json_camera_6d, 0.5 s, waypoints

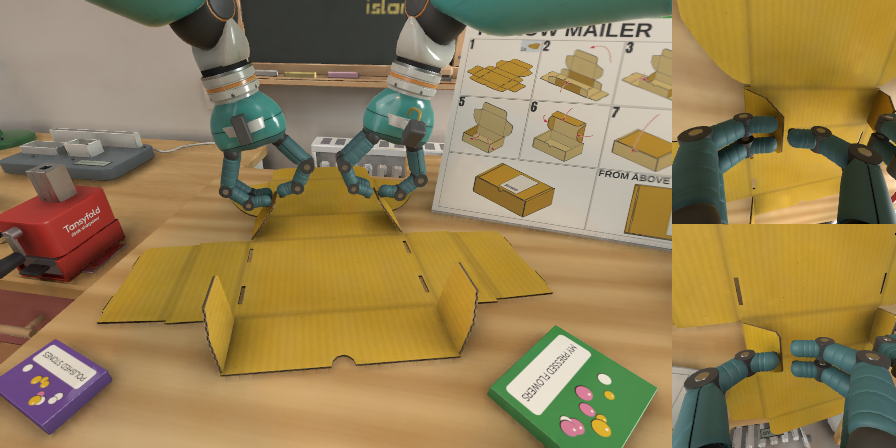R 52 -37 470, -25 83 50, -97 -16 -20, 11, tips 0 -14 124, 12 14 126, -12 14 126. L -80 -30 462, 24 81 54, 97 -26 -6, 9, tips 0 12 123, 12 -14 126, -12 -14 126. Base. Head 0 32. Camera 265, 0 -85 -53
{"right": {"position": [0.052, -0.037, 0.470], "rotation": [0.087, 0.528, -0.845, -0.965, -0.164, -0.202], "gripper": 0.011, "thumb": [0.000, -0.014, 0.124], "index": [0.012, 0.014, 0.126], "middle": [-0.012, 0.014, 0.126]}, "left": {"position": [-0.080, -0.030, 0.462], "rotation": [-0.092, -0.533, 0.841, 0.965, -0.255, -0.056], "gripper": 0.009, "thumb": [0.000, 0.012, 0.123], "index": [0.012, -0.014, 0.126], "middle": [-0.012, -0.014, 0.126]}, "base": [0.000, 0.000, 0.000], "head": [0.001, 0.559]}

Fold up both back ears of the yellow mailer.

{"right": {"position": [0.032, -0.012, 0.483], "rotation": [0.088, 0.532, -0.842, -0.904, -0.313, -0.292], "gripper": 0.000, "thumb": [0.000, -0.008, 0.124], "index": [0.012, 0.008, 0.127], "middle": [-0.012, 0.007, 0.127]}, "left": {"position": [-0.060, -0.007, 0.477], "rotation": [-0.092, -0.537, 0.839, 0.904, -0.398, -0.155], "gripper": 0.008, "thumb": [0.000, 0.015, 0.130], "index": [0.012, -0.014, 0.131], "middle": [-0.012, -0.014, 0.131]}, "base": [0.000, 0.000, 0.000], "head": [0.001, 0.558]}
